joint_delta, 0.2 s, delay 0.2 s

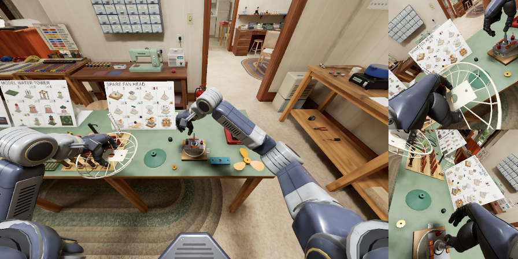R joints 12 67 -58 82 54 -79 4, 537 36 171, 4 -4 -100, 63 78 0, 26, tips 15 26 124, 24 67 125, 6 67 125, -10 40 66, -21 39 59. L joints 83 55 -57 126 61 -99 21, 383 309 194, 0 -6 -100, -100 0 0, 33, tips 15 -14 124, 16 -79 125, 6 -45 63, -10 -42 56, -22 -42 51. Torso joints 564. Base. Head 0 45. Camera 106 -7 609, 71 0 -70, 0 -100 0

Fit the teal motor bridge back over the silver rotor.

R629443501636481448575528t500486500i500514500m500514500l501500499 L501498498500499501498485t501486498i501515498m500500500r500500501l500500500 T501 B500500500 E499500
